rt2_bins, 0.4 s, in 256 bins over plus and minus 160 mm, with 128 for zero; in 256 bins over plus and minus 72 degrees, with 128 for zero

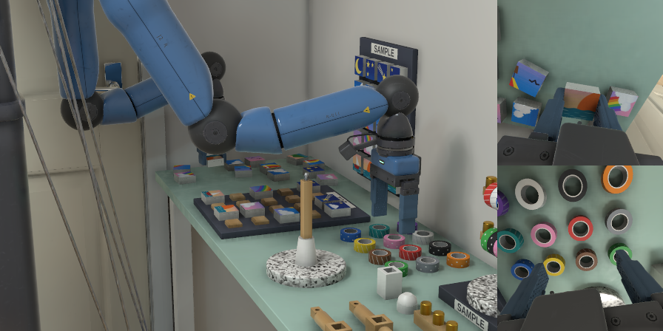R 549 -362 77, 0 0 -100, 0 -100 0, 94. L 390 258 53, 0 0 -100, -99 -10 0, 41. Base. Camera -149 -1628 568, 31 91 -26, 95 -32 -1

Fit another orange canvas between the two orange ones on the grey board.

0 128 128 128 128 128 128 0 113 67 145 128 128 169 170 128 128 128
